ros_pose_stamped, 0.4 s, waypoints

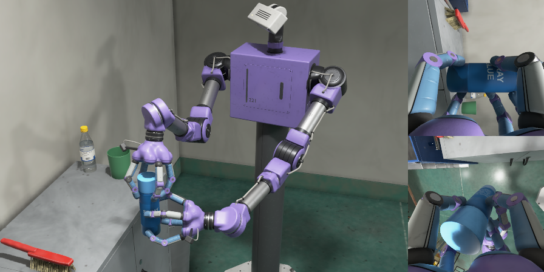R 808 -161 220, 35 5 -93, -75 61 -25, 62, tips 0 -42 178, 41 0 178, 0 39 177, -40 0 177. L 811 -155 126, 34 -94 0, 65 23 73, 85, tips 0 55 178, 50 5 177, -6 -50 177, -50 -6 177. Camera 1932 601 1089, -81 -40 -44, -44 90 -2
right_pose: {position: {x: 0.8078, y: -0.1608, z: 0.2199}, orientation: {x: -0.436, y: 0.881, z: -0.059, w: 0.172}}
right_gripper: {position: 0.0618}
right_thumb: {thumb_x: 0.0000, thumb_y: -0.0420, thumb_z: 0.1777}
right_index: {index_x: 0.0410, index_y: 0.0001, index_z: 0.1777}
right_middle: {middle_x: 0.0004, middle_y: 0.0394, middle_z: 0.1774}
right_ring: {ring_x: -0.0403, ring_y: 0.0003, ring_z: 0.1774}
left_pose: {position: {x: 0.8112, y: -0.1551, z: 0.1264}, orientation: {x: 0.601, y: 0.370, z: -0.146, w: 0.693}}
left_gripper: {position: 0.0850}
left_thumb: {thumb_x: 0.0000, thumb_y: 0.0547, thumb_z: 0.1782}
left_index: {index_x: 0.0501, index_y: 0.0050, index_z: 0.1772}
left_middle: {middle_x: -0.0061, middle_y: -0.0499, middle_z: 0.1771}
left_ring: {ring_x: -0.0501, ring_y: -0.0058, ring_z: 0.1772}

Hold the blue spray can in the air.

right_pose: {position: {x: 0.8079, y: -0.1608, z: 0.2204}, orientation: {x: -0.436, y: 0.882, z: -0.060, w: 0.172}}
right_gripper: {position: 0.0664}
right_thumb: {thumb_x: 0.0000, thumb_y: -0.0454, thumb_z: 0.1779}
right_index: {index_x: 0.0445, index_y: 0.0000, index_z: 0.1778}
right_middle: {middle_x: 0.0005, middle_y: 0.0429, middle_z: 0.1777}
right_ring: {ring_x: -0.0437, ring_y: 0.0004, ring_z: 0.1776}
left_pose: {position: {x: 0.8109, y: -0.1550, z: 0.1261}, orientation: {x: 0.602, y: 0.369, z: -0.143, w: 0.693}}
left_gripper: {position: 0.0700}
left_thumb: {thumb_x: 0.0000, thumb_y: 0.0307, thumb_z: 0.1701}
left_index: {index_x: 0.0211, index_y: -0.0090, index_z: 0.1652}
left_middle: {middle_x: 0.0086, middle_y: -0.0219, middle_z: 0.1660}
left_ring: {ring_x: -0.0211, ring_y: 0.0123, ring_z: 0.1652}
